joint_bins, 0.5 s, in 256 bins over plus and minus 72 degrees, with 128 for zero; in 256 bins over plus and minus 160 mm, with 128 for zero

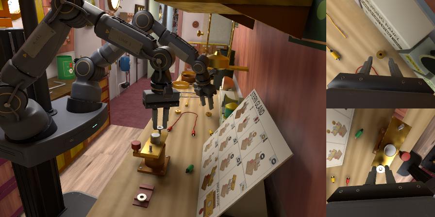R joints -52 55 -48 78 21 66 60, 515 -17 121, 0 0 -100, -78 -62 0, 23. L joints 6 44 -10 74 -34 47 59, 605 402 64, 20 27 -94, 81 -59 0, 45. Torso joints 543. Base. Camera 750 -629 453, -32 87 -38, 93 36 4

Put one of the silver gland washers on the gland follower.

129 129 129 129 129 126 128 43 128 128 128 128 128 128 128 105 128 128 128 128
